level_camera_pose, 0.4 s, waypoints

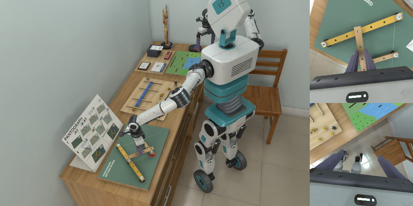R 311 1012 1778, 0 100 0, 85 0 53, 128. L -192 1258 988, 0 100 0, -38 0 92, 21. Base. Camera 1344, -5 66 75, 100 8 0
R578753694500600500585500553128 L452815497500600500462500592021 B500500500

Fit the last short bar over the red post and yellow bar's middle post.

L452816497500600500463500593015
